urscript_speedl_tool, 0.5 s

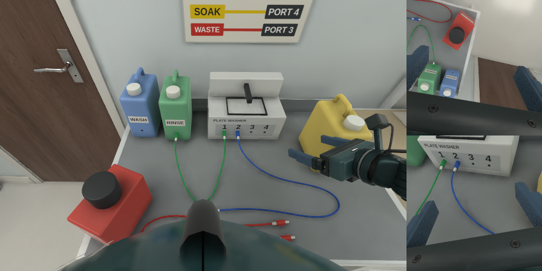R 271 391 315, -36 53 77, 91 1 42, 100. L -286 -36 98, 0 100 0, -100 0 0, 110. Base. Head 0 48. Camera 581, 0 74 67, 100 0 0

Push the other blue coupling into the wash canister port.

speedl(in_tool([0.000, 0.000, 0.000, 0.00, 0.00, 0.00]), a=5) # right
rq_move(24) # right
speedl(in_tool([0.000, 0.000, 0.000, 0.00, 0.00, 0.00]), a=5) # left
rq_move(0) # left
set_base([0.004, 0.036, 0.049])
set_head([0.00, 0.00])
